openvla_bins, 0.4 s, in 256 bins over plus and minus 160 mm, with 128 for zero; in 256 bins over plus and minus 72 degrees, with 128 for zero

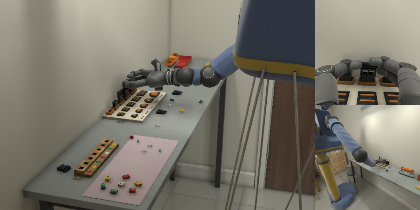R -130 -102 2070, -94 4 35, 31 -36 88, 27, tips 0 -26 160, 15 12 154, -15 34 163. Base. Camera 722, 1 -94 -35

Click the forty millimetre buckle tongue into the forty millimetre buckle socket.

129 131 129 128 128 128 20 128 128 128 128 128 128 128 128 128 128 128 128
